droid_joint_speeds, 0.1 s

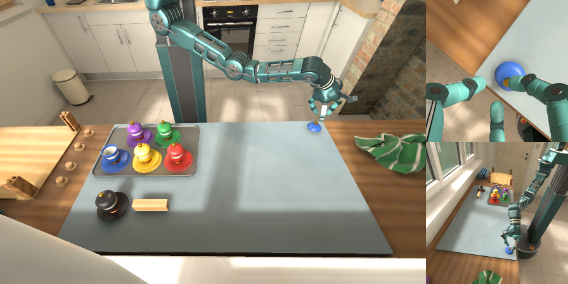R joints -61 62 45 32 -63 141, 349 628 97, -3 24 -97, 11 -96 -24, 33, tips 0 -25 153, 22 13 152, -21 12 152. Torso joints 575. Base. Camera 955 192 628, -66 -3 -75, 0 100 -4

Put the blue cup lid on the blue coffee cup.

[0.02, -0.02, -0.18, 0.07, 0.16, -0.13, 0.77, 0.000, 0.000, 0.000, 0.000, 0.000, 0.000, 0.000, 0.000, 0.000, 0.000, 0.000, 0.000, 0.00]
